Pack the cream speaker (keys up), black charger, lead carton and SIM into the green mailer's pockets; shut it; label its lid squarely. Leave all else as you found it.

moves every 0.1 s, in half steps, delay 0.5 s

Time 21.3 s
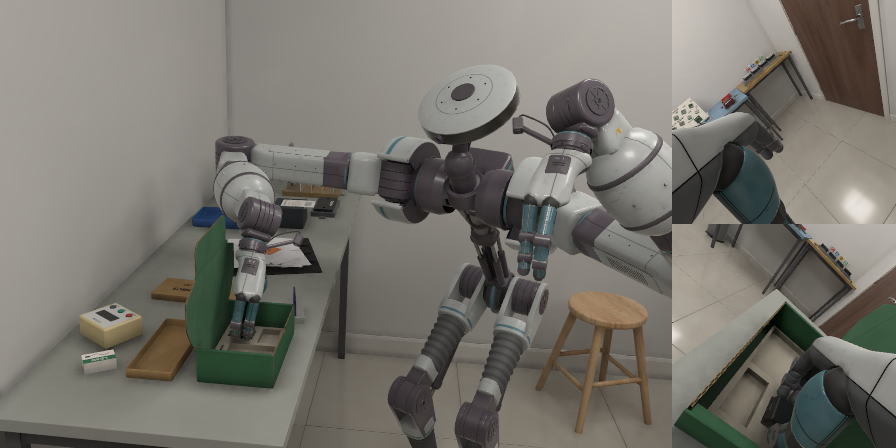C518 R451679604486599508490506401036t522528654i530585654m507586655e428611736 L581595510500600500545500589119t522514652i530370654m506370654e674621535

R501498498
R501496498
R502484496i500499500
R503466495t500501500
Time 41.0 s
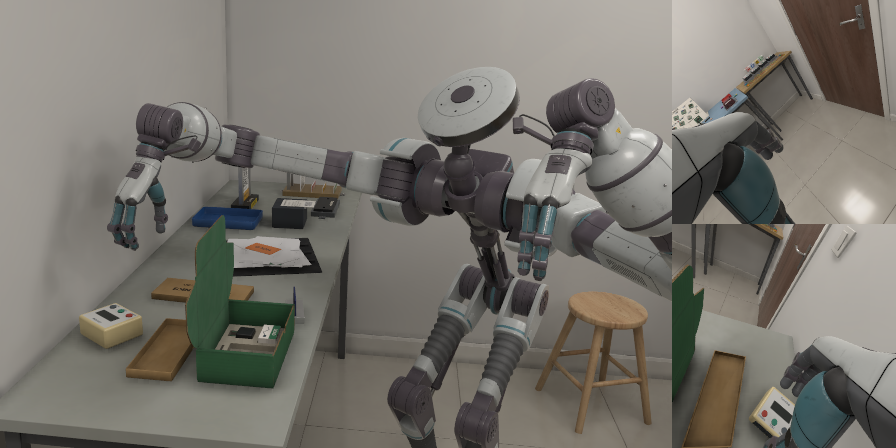C518 R391632617507599511448514416069t521513653i530603654m506603654e430604739 L581595510500600500545500589119t522514652i530370654m506370654e673622534

R487522500
R496506500
hold
hold
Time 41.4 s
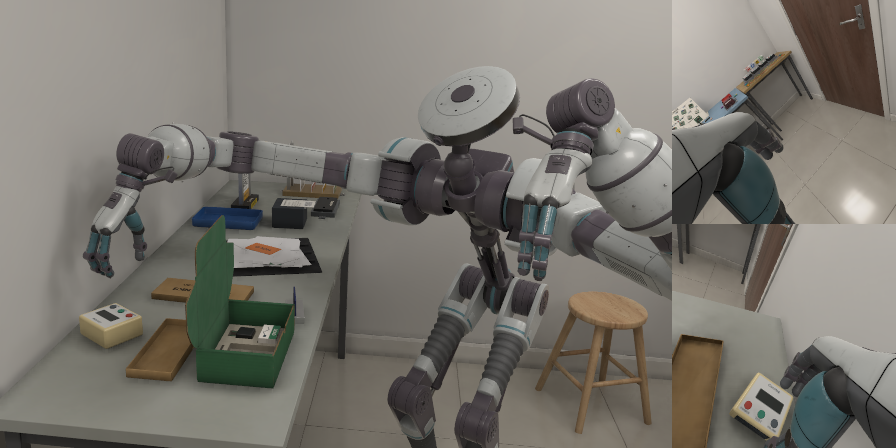C518 R377650619508599511440514421069t521513653i530603654m506603654e429608739 L581595510500600500545500589119t522514652i530370654m506370654e674622535

hold
Rt500496500i499504501m500493498
Rt500488501i496514502m501474486
Rt500479500i493520500m502459464
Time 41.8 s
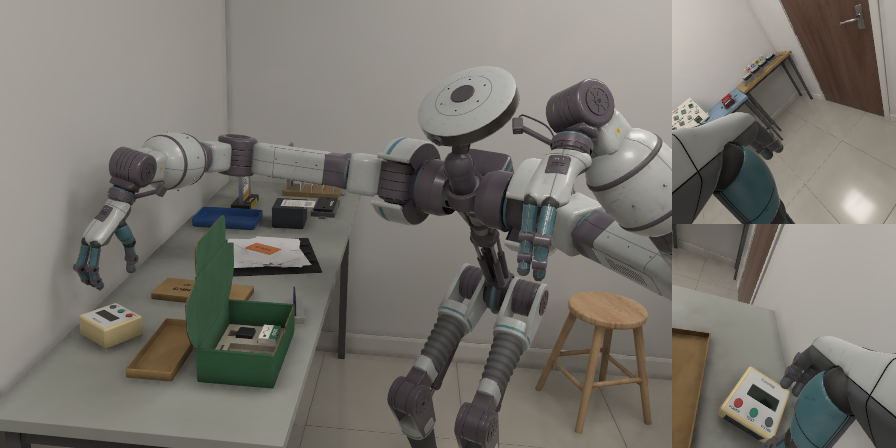C518 R372655619508599510437513424069t521513653i530603654m506603654e429610739 L581595510500600500545500589119t522514652i530370654m506370654e673621534

Rt500479498i493516498m502463449
Rt500486498i495511497m502480461
Rt500493498i498506498
Rm500498492
Rm500500494
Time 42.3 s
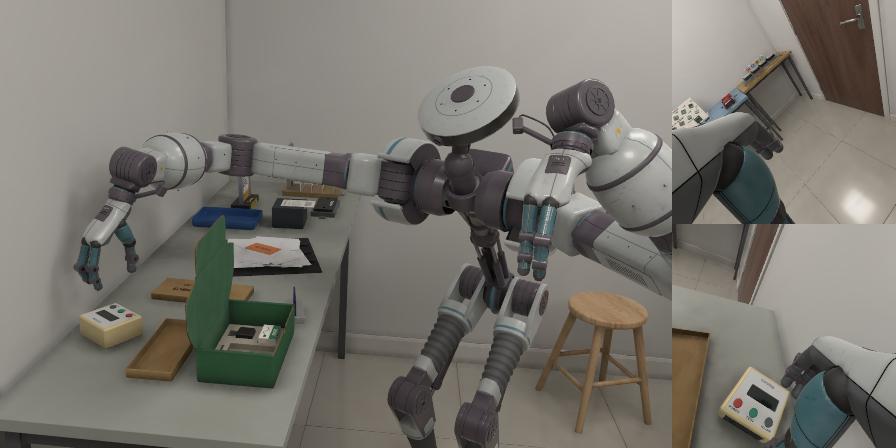C518 R372655619508599510437513424071t521508654i529610656m506591650e429610739 L581595510500600500545500589119t522514652i530370654m506370654e673621534

hold
hold
hold
hold
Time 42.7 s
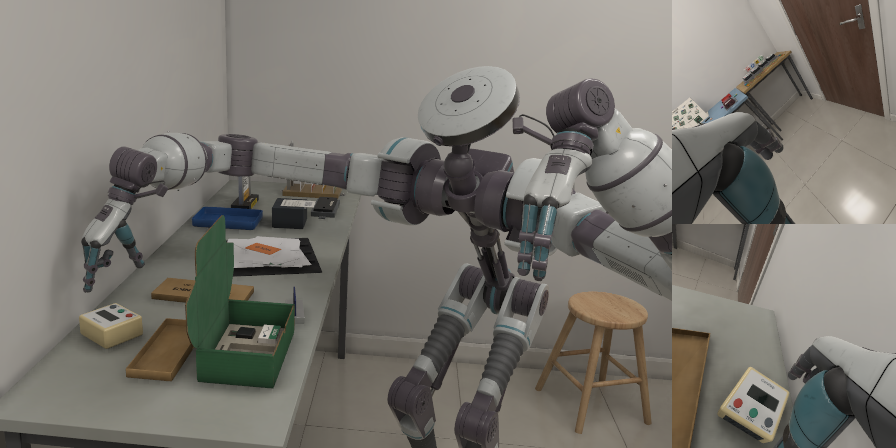C518 R372655619508599510437513424084t521487652i521628653m508554599e429610739 L581595510500600500545500589119t522514652i530370654m506370654e673621534

hold
R499520484
R497540468
R498560457500502500500
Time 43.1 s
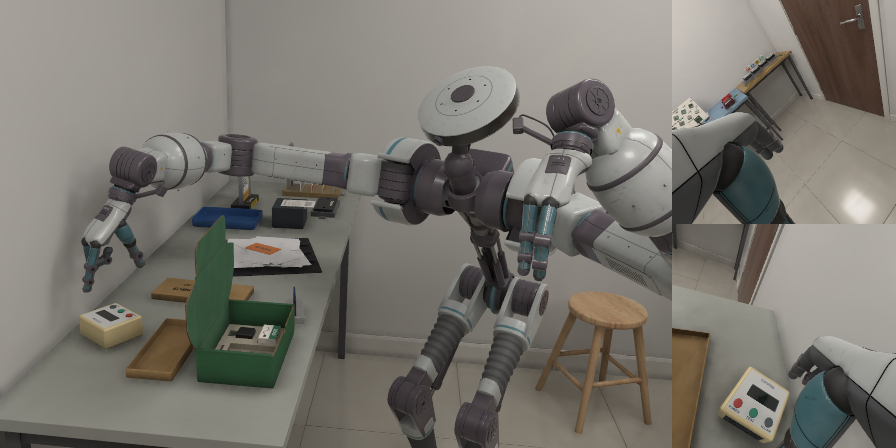C518 R372655619508599510437513424085t521486652i521629653m508554593e429610739 L581595510500600500545500589119t522514652i530370654m506370654e673621534

R498568457497502501500
R497566472
R499556488e498506490
R500546496e499508497
R501536498e500508500
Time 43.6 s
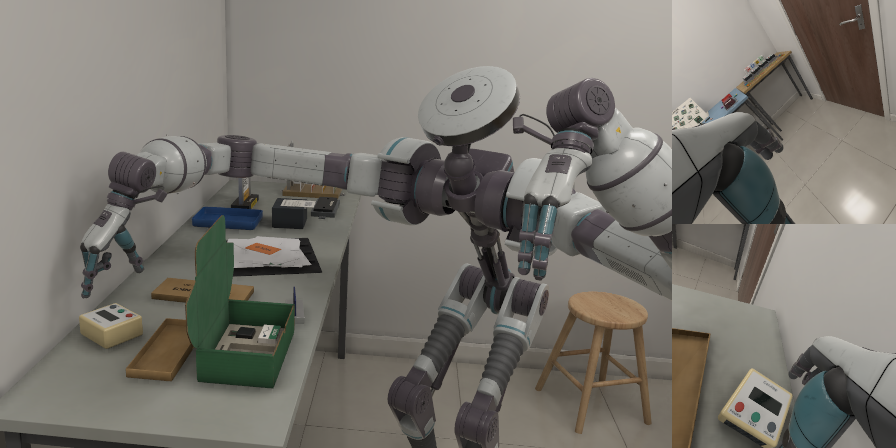C518 R372659616508599510437513424085t521486652i521629653m508554593e428611736 L581595510500600500545500589119t522514652i530370654m506370654e674621535

R500526500
hold
R501502503
hold
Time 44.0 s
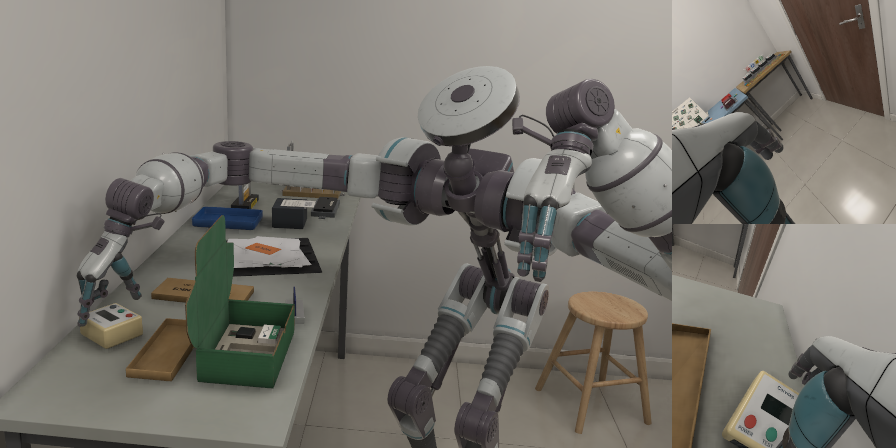C518 R372673610508599509436513424085t521486652i521629653m508554593e427614731 L581595510500600500545500589119t522514652i530370654m506370654e674621535

hold
hold
hold
hold
